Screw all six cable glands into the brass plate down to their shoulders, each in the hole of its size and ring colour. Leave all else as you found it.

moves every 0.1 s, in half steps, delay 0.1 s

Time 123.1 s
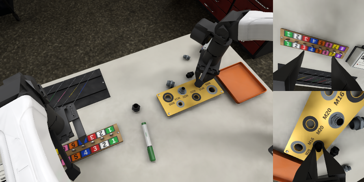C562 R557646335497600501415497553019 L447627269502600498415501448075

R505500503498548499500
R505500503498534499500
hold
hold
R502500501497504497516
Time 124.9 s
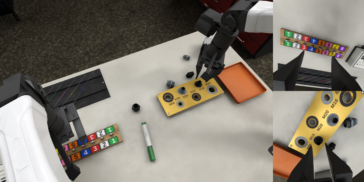C562 R557637335488599495404490526039 L447627269502600498414501448075

R493496512495426526500
R494500513499428529500
R494498515502428532500
R492498514506428533500
R489500518509430536500
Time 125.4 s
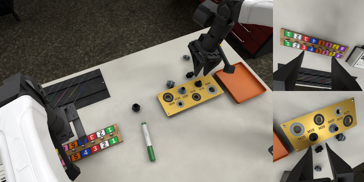C562 R555636338474595483409470471039 L447627269502600498414501448075

R489500518512430539500
R492498514516434540500
R493496511518436540500
R493496512522436543500
R494494513523436545500
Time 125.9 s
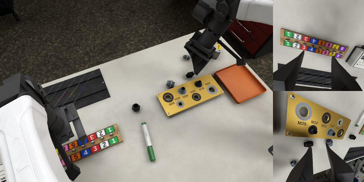C562 R553635341456586473459454421039 L447627269502600498414501448075

R495494511527438547500
R493490511531440548500
R491490512534444551500
R490494514534446551500
R493502512538448552500
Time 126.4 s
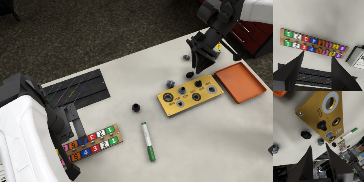C562 R551636344441573465519471406039 L447627269502600498414501448075

R493512512537452549500
R497528510526466536500
R498538506513482522500
R499532502
R501522498499498504500
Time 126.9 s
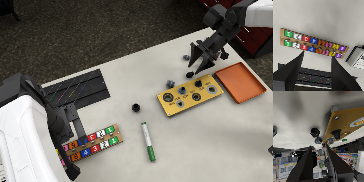C562 R550641347432563462550502414039 L447627269502600498414501448075

hold
R503514497
hold
hold
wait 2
R502526494497500497500
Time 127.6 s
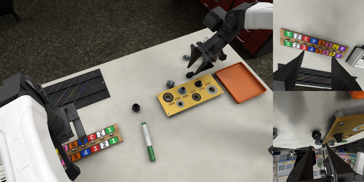C562 R550642347432562462551502414039 L447627269502600498414501448075

R500540492497500495500
R500548492
R500544492
R500538494
R502530494
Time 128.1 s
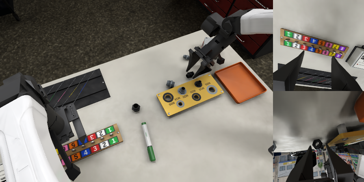C562 R550649346432563462551502414039 L447627269502600498415501448075

R502522494
hold
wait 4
R499508498499500498500
R498502499500500500461
R498502501
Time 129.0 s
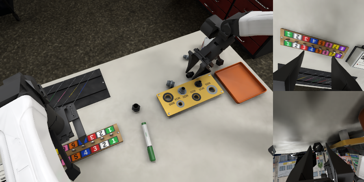C562 R550650346432563462551502414028 L447627269502600498414501448075

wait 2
R498500501
R496488501502500501500
R494474500
R496454501
R497440503504500501500
R497448505
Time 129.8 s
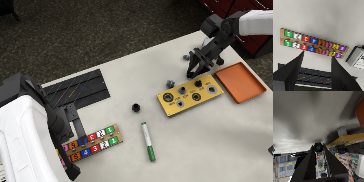C562 R550647346433563461551500414026 L447627269502600498414501448075

hold
hold
hold
R499468498507496498500
R502448492512492493500
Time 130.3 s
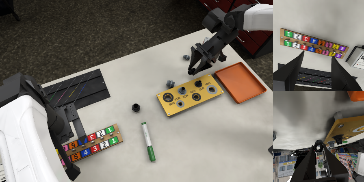C562 R550643346433563461551501414026 L447627269502600498414501448075

R503444482526482480500
R503452472540472467500
R506470462548464461500
R508484461550462460500
R507490465552462462500
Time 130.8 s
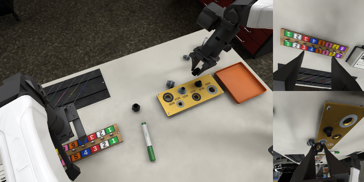C562 R551635338462588471571508430026 L447627269502600498414501448075

R505492466555462465500
R507494465556462467500
R507496465558460468500
R507496465557460472500
R504494468558462476500
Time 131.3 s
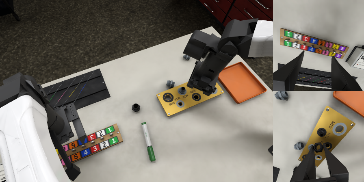C562 R552635330493599509592510461026 L447627269502600498414501448075

R502494468560462479500
R501496467563462480500
R502506468562462484500
R502514469559464487500
R502528478542474489500
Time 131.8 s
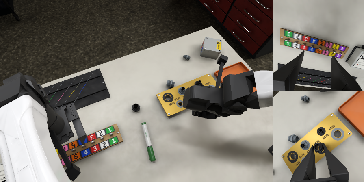C562 R553638322499583555600505496026 L447627269502600498414501448075

R501536488524486494500
R499530496511494497500
hold
R504510499502498494500
hold
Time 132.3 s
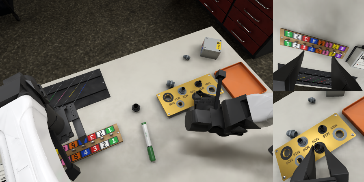C562 R552642320496577563600503502026 L447627269502600498414501448075

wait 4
R504514501
R506522502499500496500
R506522502
R504520501
R502518501499498498500
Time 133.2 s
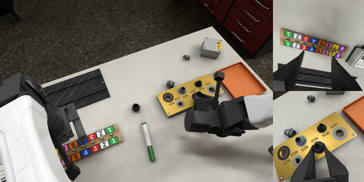C562 R553644320497577563600503502026 L447627269502600498414501448075

R502518499
R500500500500500500500
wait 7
R496502493498498499500
R493504488496498499500
R495510488
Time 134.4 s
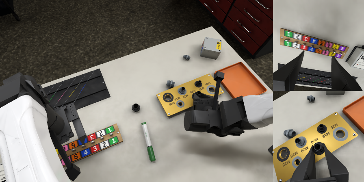C562 R552645320497577563600503502026 L447627269502600498414501448075

R498514493
R500518492497498497500
hold
R500514492
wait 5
R499506496499498498517
R498500499500500500500
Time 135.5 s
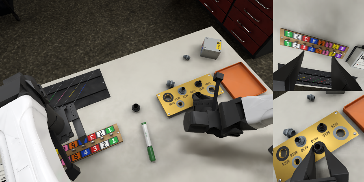C562 R552645320497577564600503502035 L447627269502600498414501448075

R498498499
R496496499498500499500
R496488499489506503500
R494478498477514508500
R496480499464526511500
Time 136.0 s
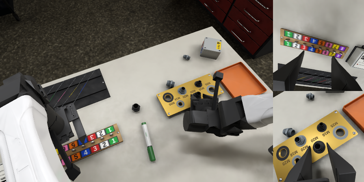C562 R552644320499581558600503498043 L447627269502600498414501448075

R498486501453534512500
R499492502447538513500
R500498500447540513500
R501508498447542511500
R501514496450540509500
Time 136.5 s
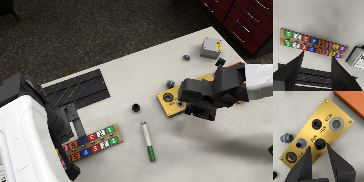C562 R552642320501598520594506465043 L447627269502600498415501448075

R501516498459532508500
R500516500471522507500
R498512501484514504500
hold
hold
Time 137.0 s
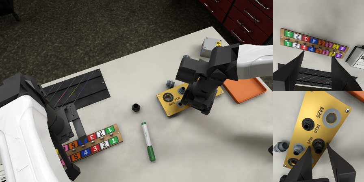C562 R552645320498600499587501450043 L447627269502600498414501448075

hold
hold
R499502502
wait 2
R499502502500500500460
R499502502500500500460
R500502500500500500470
R499502502500508500500
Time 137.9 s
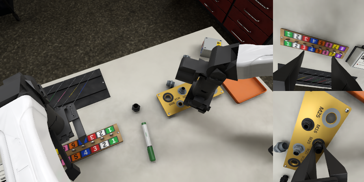C562 R552645320498600499587501450023 L447627269502600498414501448075

R501508504498546499500
R499514504499590498500
R499516504497616497500
R499516502496620499500
R499516502496620499500
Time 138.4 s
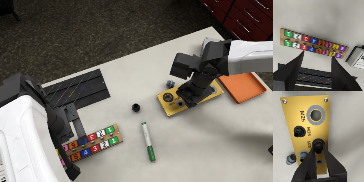C562 R552645320497600499536500407023 L447627269502600498414501448075

R499516502497622497500
R499516502495620497500
R500514500495618497500
R499512502496620499500
R498508501496620501500
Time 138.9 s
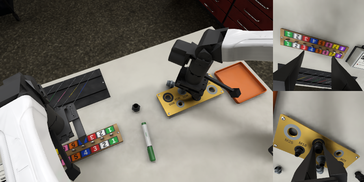C562 R552645320497600500439498421023 L447627269502600498414501448075

R499508502496620501500
R499508502496620501500
R499508502496620501500
R498508501496618501500
R499508502496618501500
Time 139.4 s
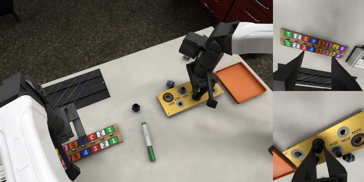C562 R552645320497600500401497510023 L447627269502600498414501448075

R498508501496618501500
R496508499496620501500
R495508497498612501500
R498506501498574501500
R499506504500532500518
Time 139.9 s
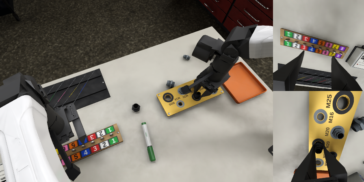C562 R552645320498600500446499584023 L447627269502600498414501448075

hold
hold
R499504502
R502504501500494500500
R500502500500454500500
R500500500500410500500
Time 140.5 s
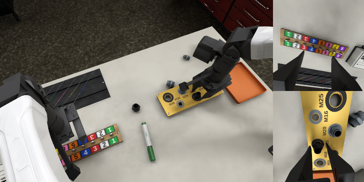C562 R552645320498600500445499583041 L447627269502600498414501448075

R496500501502384501500
R496500499502376501500
R498502499502378501500
R498504499502378501500
R499504498502378501500
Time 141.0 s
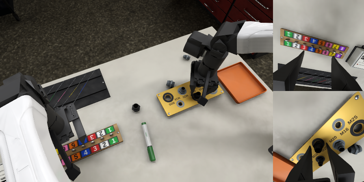C562 R552645320497600500400497499041 L447627269502600498414501448075

R498504499502378499500
R498504499502378499500
R498504499502378499500
R500502500504378499500
R498498501504378501500
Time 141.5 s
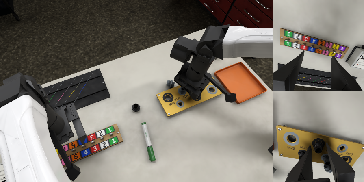C562 R552645320498600500450499413041 L447627269502600498414501448075

R500498500504376501500
R502498499504376501500
R501494498504376501500
R498492499503378503500
R496492499503376503500
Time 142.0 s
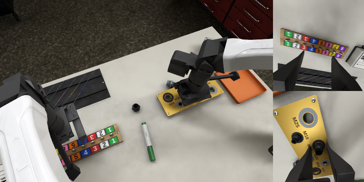C562 R552646320498600499550500413041 L447627269502600498414501448075

R499494498503376503500
R499494502503380503500
R503496505503386503500
R499496502503424503500
hold
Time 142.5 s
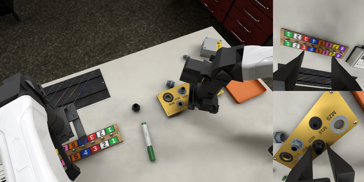C562 R552645320498600499600502495041 L447627269502600498415501448075

hold
hold
R502496501500500500460
R501496498
hold
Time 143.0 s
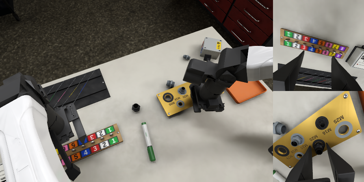C562 R552645320498600499600502502028 L447627269502600498414501448075

R500496500500508500500
R498500499500546500500
R498504499498590499500
R499504502499618498500
R501504504497626497500
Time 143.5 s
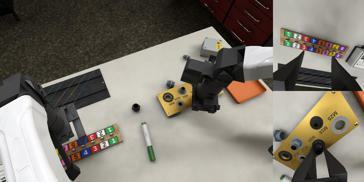C562 R552646320498600499596502473023 L447627269502600498414501448075

R499504502499624498500
R498504501498624499500
R498504501498622499500
R498504501498624499500
R498504501498624499500
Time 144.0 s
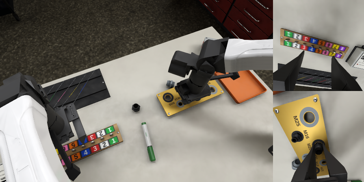C562 R553646320498600499514499401023 L447627269502600498414501448075

R498504501496622499500
R498500501498624499500
R497496503498624501500
R497496503498624501500
R497496503498622501500
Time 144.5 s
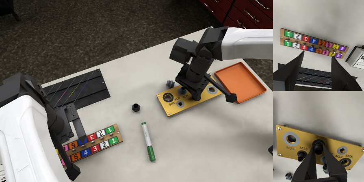C562 R552646320498600499421498438023 L447627269502600498414501448075

R497496503498626501500
R499496504499624502500
R499496504499626502500
R499496504498626501500
R498496501498624501500
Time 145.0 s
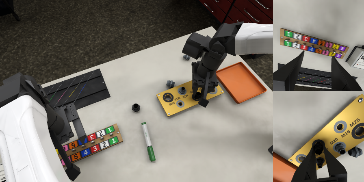C562 R552646320498600499407498537023 L447627269502600498414501448075

R496498499498614501500
R499498502500574500500
R501498504500532500517
R501498504
R499498502502504501500
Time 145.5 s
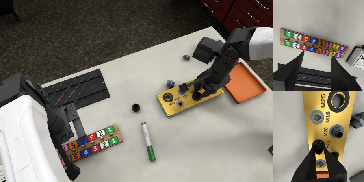C562 R552646320498600499447500585025 L447627269502600498414501448075

hold
R501498504502494501500
R501496504502454501500
R499496504502412501500
R495498503502384501500
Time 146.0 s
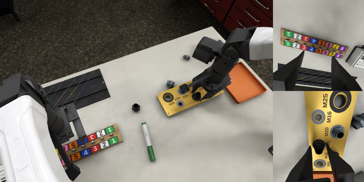C562 R552645320498600499432499573040 L447627269502600498414501448075

R496504499502378501500
R500506500502378501500
R500506500502378501500
R500504500502374499500
R498504499502374499500
